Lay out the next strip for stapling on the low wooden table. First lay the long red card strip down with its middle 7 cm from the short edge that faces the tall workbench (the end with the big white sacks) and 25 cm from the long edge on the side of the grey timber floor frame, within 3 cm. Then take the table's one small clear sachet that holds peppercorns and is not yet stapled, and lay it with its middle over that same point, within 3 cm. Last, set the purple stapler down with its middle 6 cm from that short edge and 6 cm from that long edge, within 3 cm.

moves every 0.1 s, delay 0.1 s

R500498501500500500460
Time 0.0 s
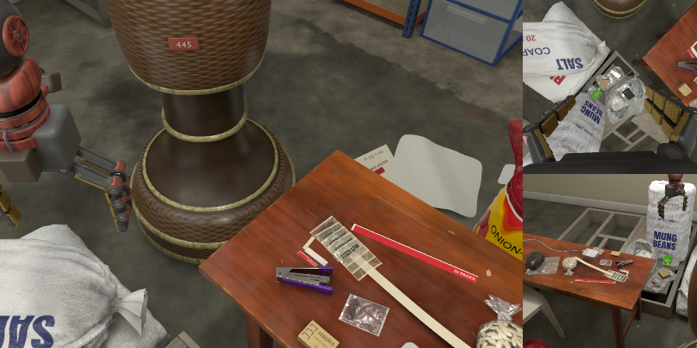C547 R434624340500600501600500504132e443479412

R510502503500501500460
R526507506500503500460
R541512509500505500500
R549513510500506500500
R551514510499506500460
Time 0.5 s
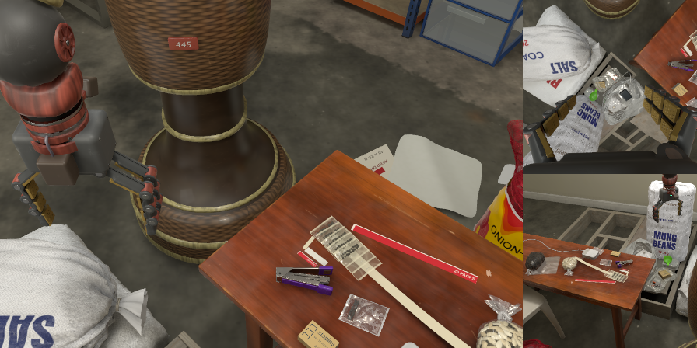C547 R446628342500600501600500499127e448479412

R552515510499506499460
R551515511500506499460
R551515511500506499460
R551515510500506499460
R551515510500506499460
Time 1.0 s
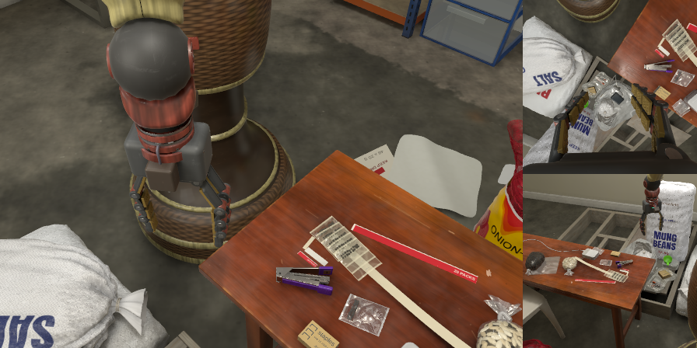C547 R473636347499600501599501488084e463483411

R551515510499505499460
R551515511499505499460
R551515512500506499460
R551514510500506499460
R551514510500506499460
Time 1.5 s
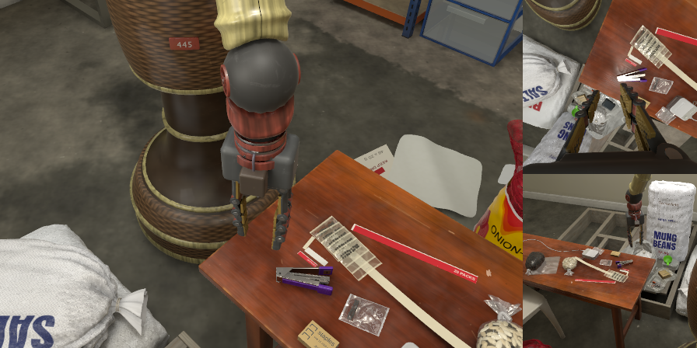C547 R499645353499600500597501477038e480489411

R550515511500506499466
R550515510500506499500
R551515510499506499500
R551514510499506499500
R551514511500506499500
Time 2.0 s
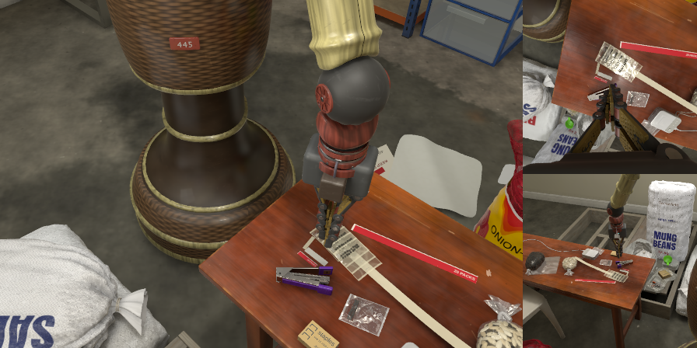C547 R526654358499600500594501467000e497497413

R551514510500506499500
R551515510500506499500
R550515510499506499500
R550514510499506499500
R544512510500506499500
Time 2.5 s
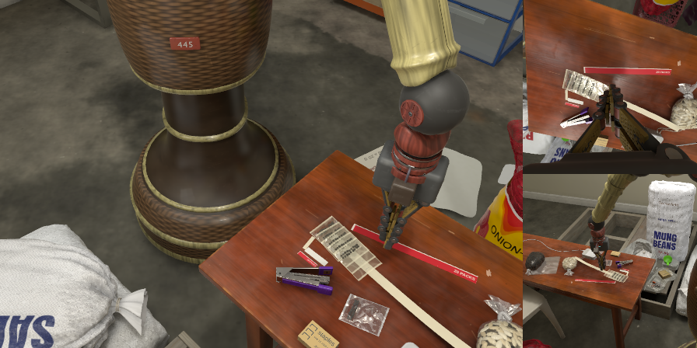C547 R552662363499600500590501457000e513509416

R537509508500505499500
R523505505
R510501503
hold
R499497500
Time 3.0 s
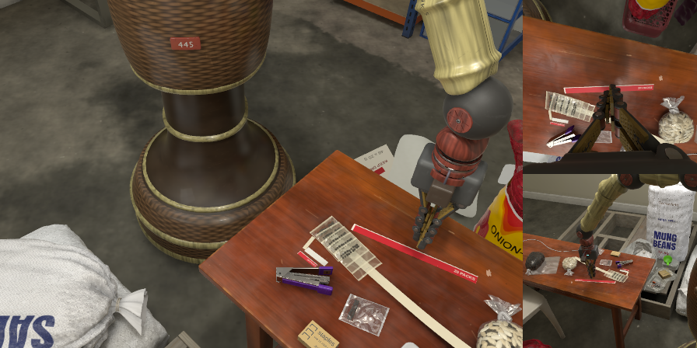C547 R566667366499600500588501452000e521517419

hold
hold
hold
R498496501
hold
hold
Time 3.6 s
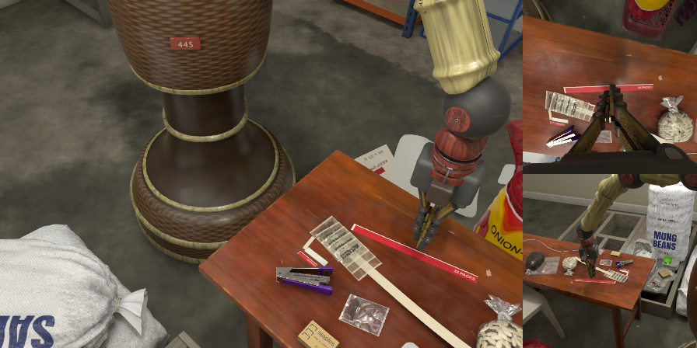C547 R566666366499600500588500452000e521517419

hold
hold
R498509499
R497519498
R496525499
R498520499
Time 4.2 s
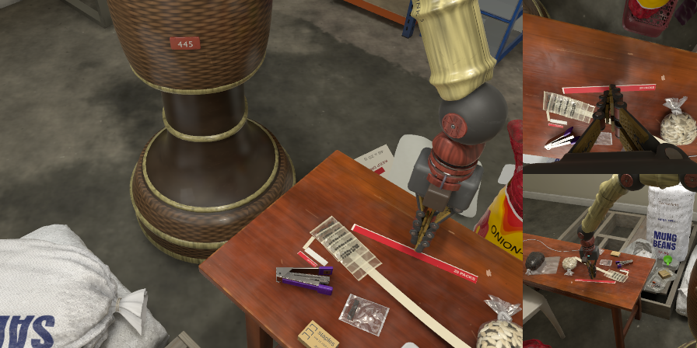C547 R565670366499600500588501452000e521521418

R499516500
R499511501
R499505501
hold
hold
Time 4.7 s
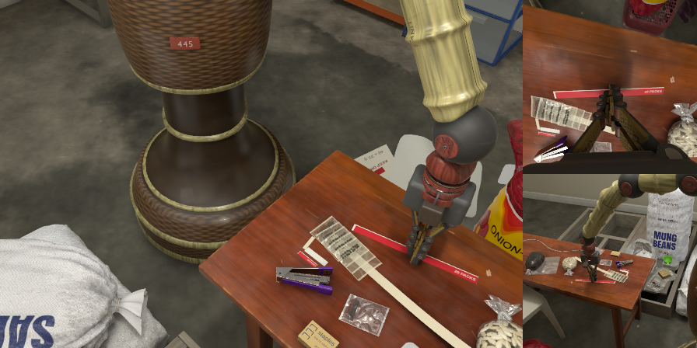C547 R565677365500600500588500452000e522527418

R499503511500502500500
R499502521500503500500
R494502532500499500500
R486502538500494500500
R477502539500488500500
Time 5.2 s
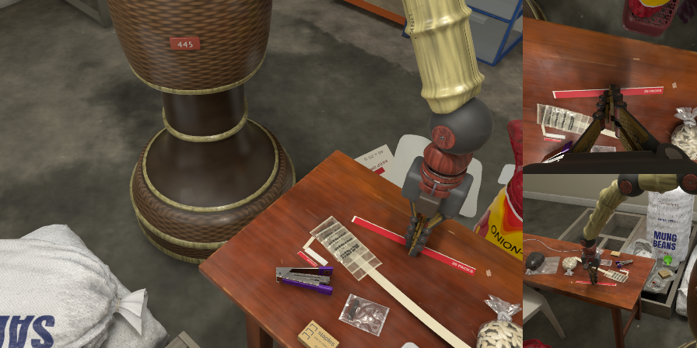C547 R565677371500600499587500451000e523524420

R472502535501484500500
R470502530501482501500
R471502526501481501500
R472502523501481501500
R472502521501481501500
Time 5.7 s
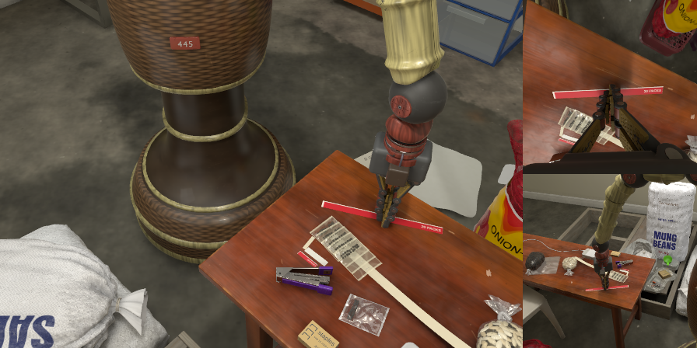C547 R553677386501600499597499476000e520514423

R473503519500481501500
R474503517500481501500
R474503516501481501500
R475503514501481501500
R475503512500481501500
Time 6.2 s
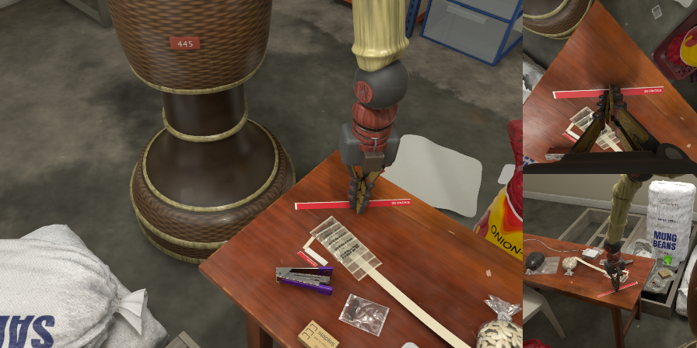C547 R541677393500600499600500509000e516510424

R476503511500481501500
R478503509501481501500
R479503508501481501500
R480503505500481501500
R481503503500481501500
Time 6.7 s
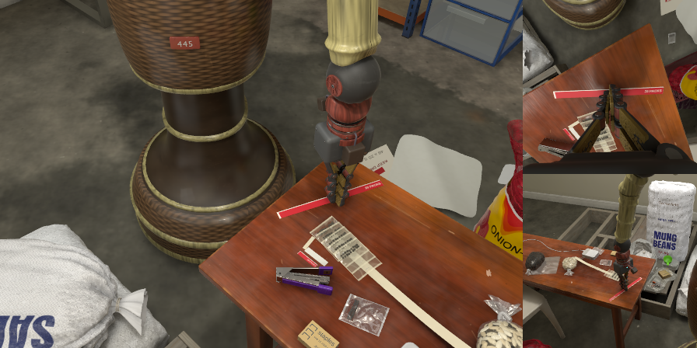C547 R531677397500600500591500541000e511507422

R484503499500481501500
R487503495500481500500
R491503491500483500500
R495503488500485500500
R497503491500491501500
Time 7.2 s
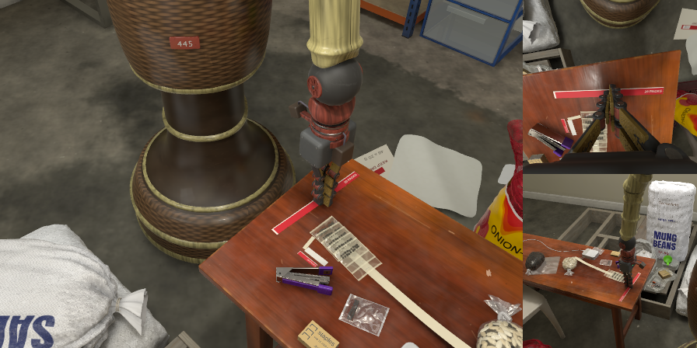C547 R525677395501600500574500568000e507507420

hold
hold
hold
R499486499500499500526
R500471495500497500500
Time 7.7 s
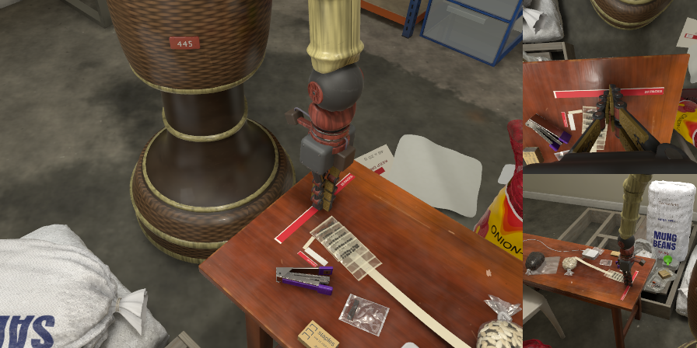C547 R524677392500600500568500573000e507508419

R505465480499496499500
R508472467499494500500
R512484454500494500500
R513494449500493500500
R513499448500493500500
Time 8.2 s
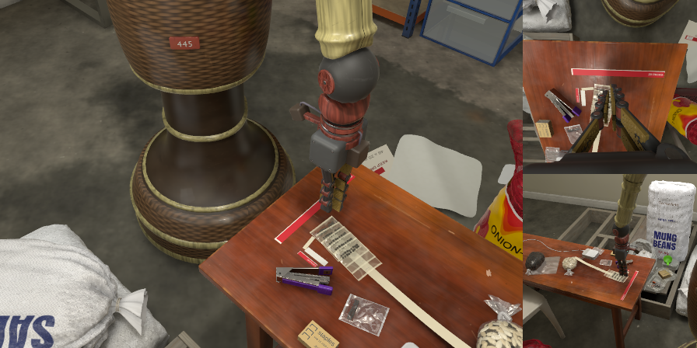C547 R528665380500600500562500578006e504500418

R513498448500494500500
R513497448499494500500
R512498449499494500500
R512499450499493500500
R512499452499494499500
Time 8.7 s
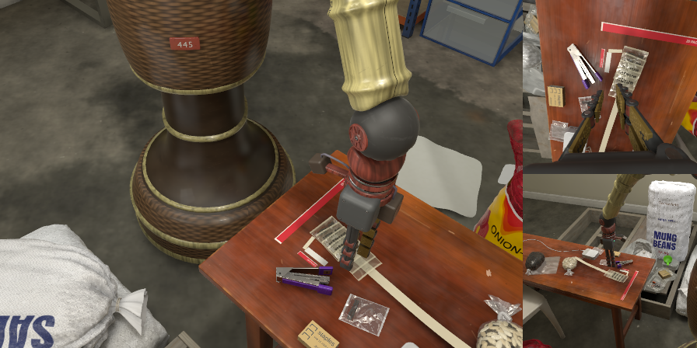C547 R535666353499600501553500585026e504513410

R510498458499495499500
R508498468499496500500
R504498483
R501498495
hold
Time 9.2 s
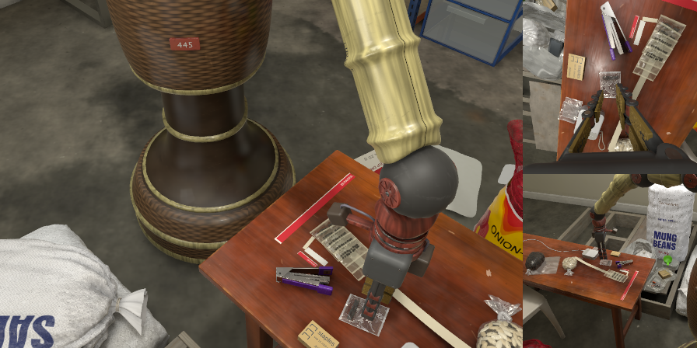C547 R540666333499600501545500589026e504526404

R499498501499500499500
R500498501
hold
hold
hold
R502508502500499500500
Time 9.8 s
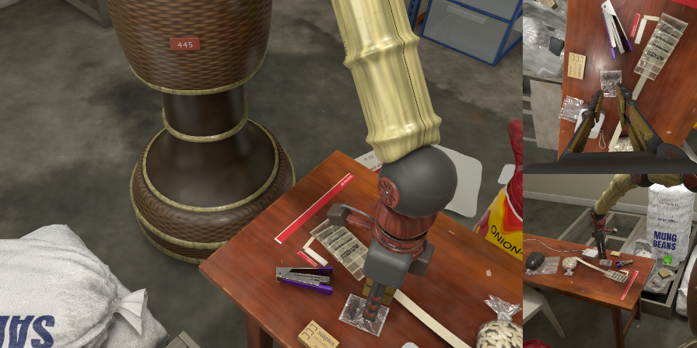C547 R540666333500600500545500589026e504526404

R504518503
R503524504500499500500
R502520502
R500514501
R499510501
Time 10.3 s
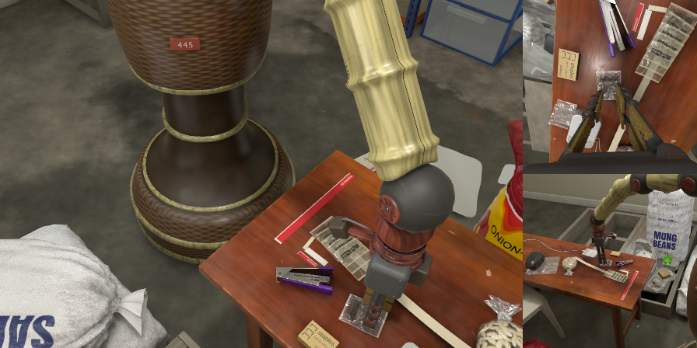C547 R542674334500600500544500590026e505534404

R499504500
R499503502500499500500
hold
R498503502500500500490
R498503502499500500490
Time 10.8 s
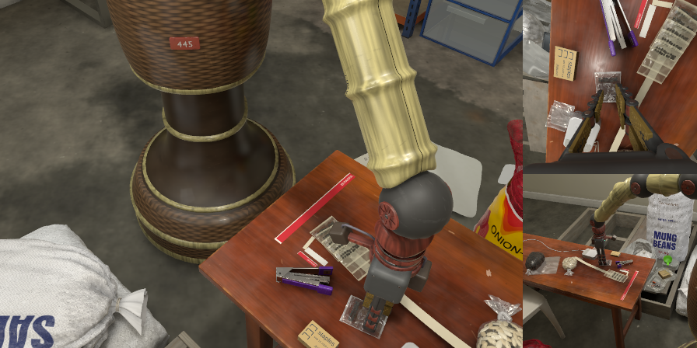C547 R542676334500600500543500590026e505537404

R498503502499500500490
hold
hold
R498503502500500500490
R498503502500500500490
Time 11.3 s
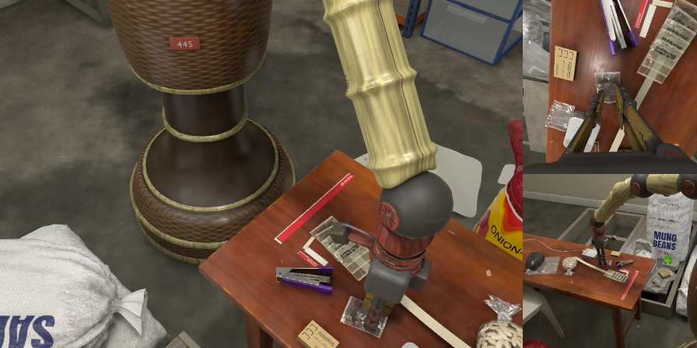C547 R542677334500600500544500590019e505537404

R498502502499500500493
R498502502499500500494
hold
R498501502500500499495
hold
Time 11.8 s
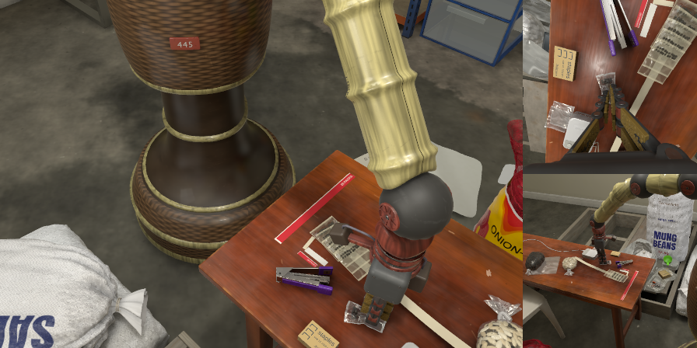C547 R542677334499600500544500590002e505537404

hold
hold
hold
hold
R498496502
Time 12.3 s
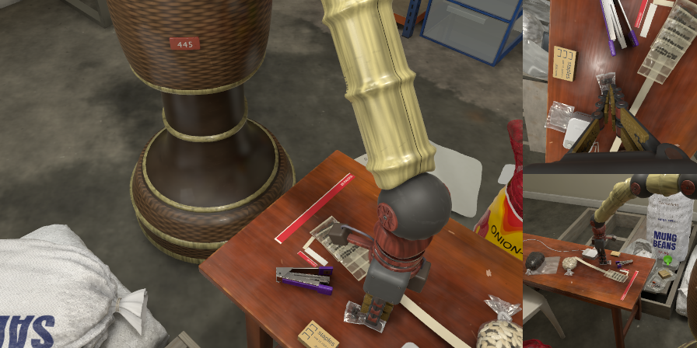C547 R542677334500600500544500590001e505537404

R498489502
R499479501
R499468501
R499470501
R499483501
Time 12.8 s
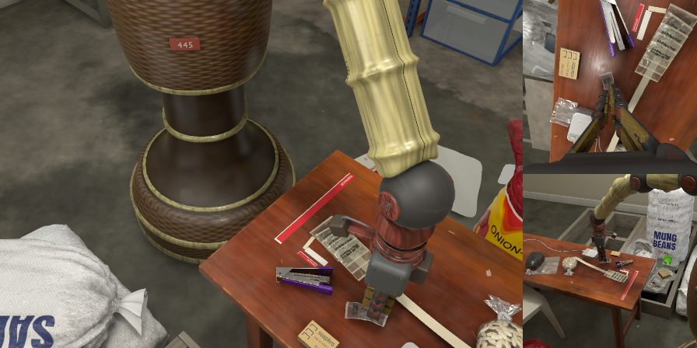C547 R542670334500600500544500590001e505530404

hold
hold
hold
R499498502
hold
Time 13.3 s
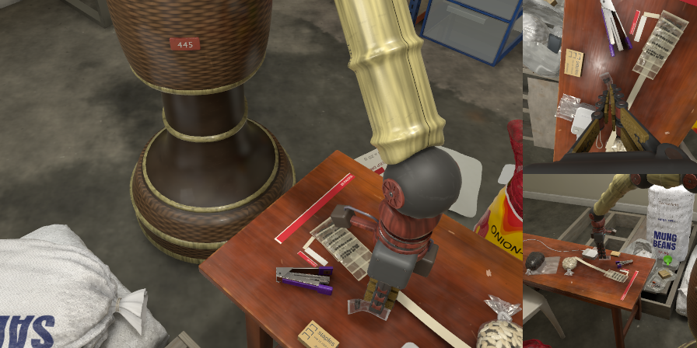C547 R542667334500600500544500590001e504527404

hold
hold
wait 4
R495492518500503500500
R490486535500505500500
R487483549499507500500
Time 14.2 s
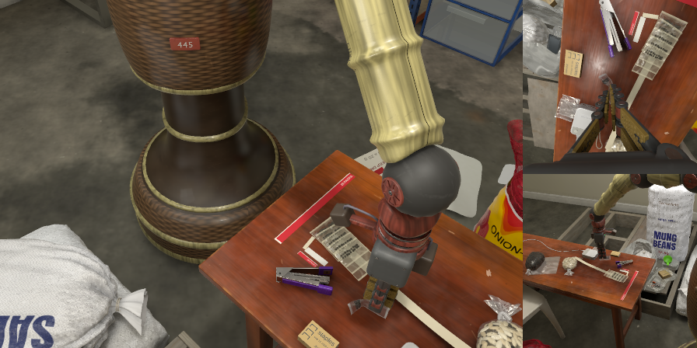C547 R541666336500600500545500589001e504525405

R485486554500508500500
R484494557501508500500
R483499556501508500500
R483502557501508500500
R483501556501508500500
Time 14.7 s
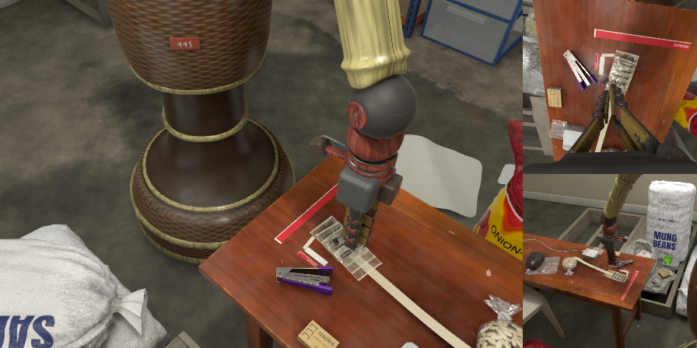C547 R534662363500600499556501583001e504504414

R483501556501508500500
R484505554501507501500
R489516541501505501500
R496527524501503500500
R501529508
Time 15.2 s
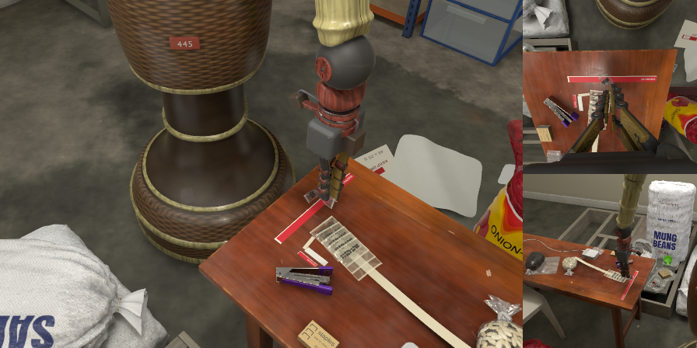C547 R526665389500600499566501575001e505498422

R502522500500501500527
R502510498
hold
hold
R499498501
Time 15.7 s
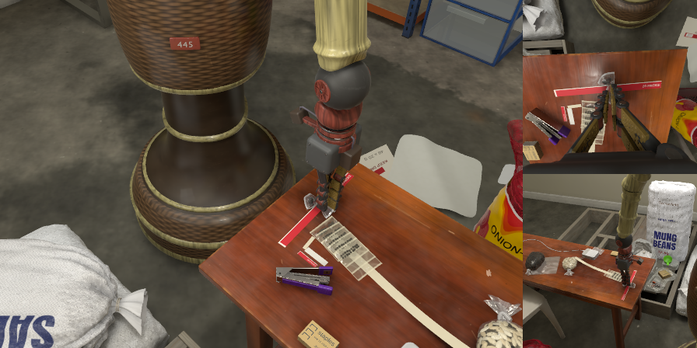C547 R527675391500600500568500574006e507506420

hold
hold
hold
hold
hold
R498484498500497500526
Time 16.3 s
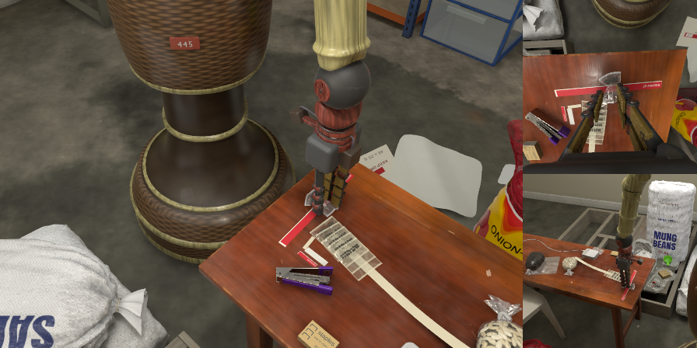C547 R527675391500600500568500574028e507506420

R497470494500494500500
R492467482500489500500
R486478473500484500500
R483489464500481500500
R483495460500481500500
